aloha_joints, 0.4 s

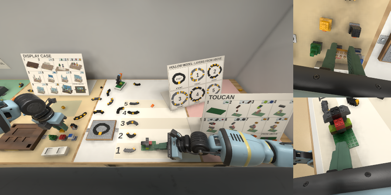R joints 64 52 -93 120 -118 21 -18, 317 -54 18, 10 80 -60, 99 -13 -1, 0. L joints 95 77 -100 106 81 -70 28, 398 452 66, 0 1 -100, -4 -100 -1, 23. Torso joints 472. Base. Head 0 48. Camera 148 0 590, 67 0 -74, 0 -100 0
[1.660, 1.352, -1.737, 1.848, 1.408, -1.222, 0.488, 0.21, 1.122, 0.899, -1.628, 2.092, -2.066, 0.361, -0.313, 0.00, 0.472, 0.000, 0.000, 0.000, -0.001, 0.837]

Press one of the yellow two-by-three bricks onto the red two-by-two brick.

[1.654, 1.336, -1.705, 2.054, 1.350, -1.289, 0.712, 0.00, 1.118, 0.893, -1.628, 2.083, -2.075, 0.371, -0.308, 0.00, 0.471, 0.000, 0.000, 0.000, 0.000, 0.837]
